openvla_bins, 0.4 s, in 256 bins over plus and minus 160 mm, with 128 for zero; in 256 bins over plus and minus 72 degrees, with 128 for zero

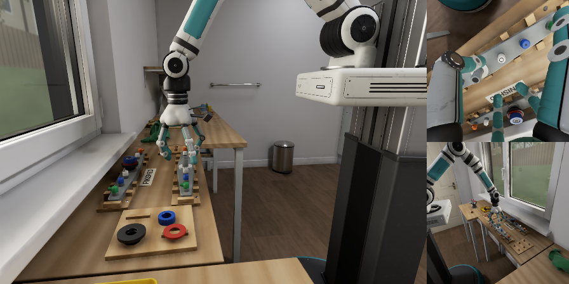R -102 33 695, 0 97 26, -99 4 -16, 68, tips 0 -44 147, 106 -34 135, 24 33 146, -24 33 147, -107 -35 134. Base. Camera 300, 0 -97 -25

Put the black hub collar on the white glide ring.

115 145 55 128 111 124 110 128 130 128 130 128 127 128 128 128 128 128 128 127 127 127 128 128 128
